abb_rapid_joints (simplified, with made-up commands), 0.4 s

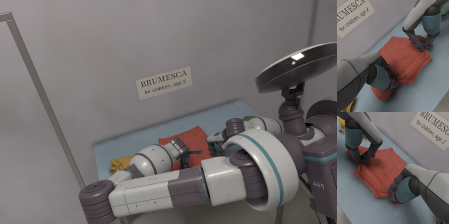R joints 67 30 -61 130 19 -96 58, 567 26 35, 1 0 -100, 97 22 1, 0, tips 20 48 154, 31 63 155, 6 63 153. L joints 102 69 -96 131 41 -52 54, 584 202 33, 1 0 -100, -91 41 -1, 0, tips 22 -48 154, 29 -67 155, 5 -62 154. Torso joints 421. Base. Camera -385 609 1030, 80 -30 -53, -42 -90 -13
T_ROB_R: MoveAbsJ [67.0,29.8,-60.7,129.7,18.7,-96.1,57.8], v10, fine, tool0;
T_ROB_R: g_MoveTo 0.0;
T_ROB_R: Set_thumb [20.4,47.8,153.8];
T_ROB_R: Set_index [31.3,63.5,155.3];
T_ROB_R: Set_middle [5.8,63.2,153.4];
T_ROB_L: MoveAbsJ [101.6,68.6,-95.9,131.2,40.6,-52.1,53.7], v10, fine, tool0;
T_ROB_L: g_MoveTo 0.0;
T_ROB_L: Set_thumb [21.6,-48.3,154.1];
T_ROB_L: Set_index [29.4,-67.2,155.4];
T_ROB_L: Set_middle [5.3,-61.9,154.0];
Set_torso [421.0];
Set_base [0.0,0.0,0.0];

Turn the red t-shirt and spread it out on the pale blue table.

T_ROB_R: MoveAbsJ [66.9,29.9,-60.8,130.2,18.6,-96.4,57.9], v10, fine, tool0;
T_ROB_R: Set_thumb [23.3,57.3,147.8];
T_ROB_R: Set_index [29.7,63.0,152.8];
T_ROB_R: Set_middle [5.8,70.2,152.9];
T_ROB_L: MoveAbsJ [101.5,69.0,-95.9,131.5,40.5,-52.1,53.7], v10, fine, tool0;
T_ROB_L: Set_thumb [22.7,-58.3,148.6];
T_ROB_L: Set_index [29.7,-66.1,152.4];
T_ROB_L: Set_middle [5.8,-70.4,153.5];
Set_base [-0.1,0.0,0.0];
